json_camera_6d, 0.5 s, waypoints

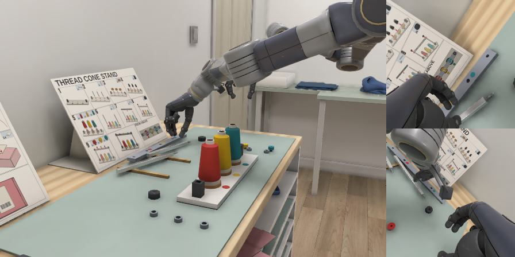R 169 -118 1268, 0 97 25, -97 -6 22, 41, tips 15 19 125, 24 75 125, 6 75 125, -10 40 66, -21 39 60. L -52 14 1204, -16 99 2, 83 14 -54, 16, tips 15 -31 125, 24 -63 125, 6 -62 125, -10 -40 66, -21 -40 59. Base. Camera 372, 0 -97 -25
{"right": {"position": [0.169, -0.118, 1.268], "rotation": [-0.232, 0.241, -0.942, -0.973, -0.061, 0.224], "gripper": 0.041, "thumb": [0.015, 0.019, 0.125], "index": [0.024, 0.075, 0.125], "middle": [0.006, 0.075, 0.125], "ring": [-0.010, 0.040, 0.066], "little": [-0.021, 0.039, 0.060]}, "left": {"position": [-0.052, 0.014, 1.204], "rotation": [0.534, 0.065, 0.843, 0.831, 0.144, -0.538], "gripper": 0.016, "thumb": [0.015, -0.031, 0.125], "index": [0.024, -0.063, 0.125], "middle": [0.006, -0.062, 0.125], "ring": [-0.010, -0.040, 0.066], "little": [-0.021, -0.040, 0.059]}, "base": [0.000, 0.000, 0.000]}

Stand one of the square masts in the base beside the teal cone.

{"right": {"position": [0.169, -0.117, 1.268], "rotation": [-0.232, 0.241, -0.943, -0.973, -0.061, 0.224], "gripper": 0.041, "thumb": [0.015, 0.019, 0.125], "index": [0.024, 0.075, 0.125], "middle": [0.006, 0.075, 0.125], "ring": [-0.010, 0.040, 0.067], "little": [-0.021, 0.038, 0.059]}, "left": {"position": [-0.053, 0.039, 1.210], "rotation": [0.532, 0.065, 0.844, 0.832, 0.143, -0.536], "gripper": 0.016, "thumb": [0.015, -0.031, 0.125], "index": [0.024, -0.062, 0.125], "middle": [0.006, -0.062, 0.125], "ring": [-0.010, -0.040, 0.067], "little": [-0.021, -0.040, 0.059]}, "base": [0.000, 0.000, 0.000]}
